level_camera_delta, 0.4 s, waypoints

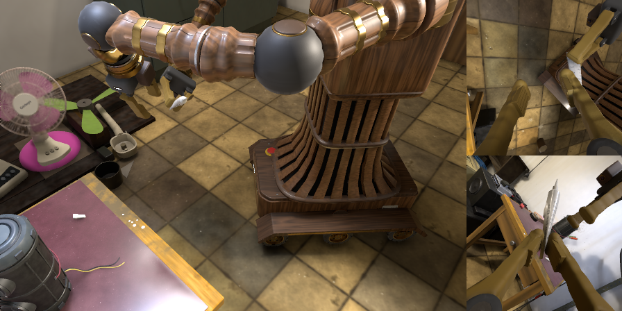R -144 480 693, 3 -6 -100, -80 -60 1, 4. L -182 415 607, 11 92 37, 33 -38 86, 41. Camera 1054, 0 69 73, 100 0 0

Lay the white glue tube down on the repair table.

R500500500500500500496 L527477526511516487500
